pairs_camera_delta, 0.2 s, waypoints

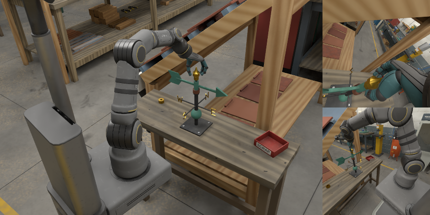R 154 -154 1420, 4 80 59, 98 -14 12, 39, tips 13 13 104, 18 65 106, 3 65 105. Base. Camera 1758, -6 -81 -58

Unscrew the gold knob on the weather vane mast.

position x=+0 y=-1 z=+0 rotation rx=+1.4 ry=+30.2 rz=+20.5 grip=-9 thumb thumb_x=+0 thumb_y=+5 thumb_z=+0 index index_x=+0 index_y=-6 index_z=-1 middle middle_x=+0 middle_y=-5 middle_z=+0 | base forward=+0 left=+0 turn_left=+0.0
